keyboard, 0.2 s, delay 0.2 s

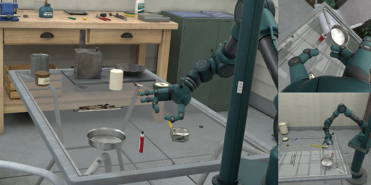R 125 572 1617, -63 62 -47, -77 -40 50, 31, tips 0 -26 128, 35 100 131, 12 23 131, -12 23 131, -35 103 129. Camera 703, 2 29 96, 100 -8 0

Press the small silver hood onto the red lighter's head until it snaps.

> d23 f2 w29 i6 q6 l2 x1
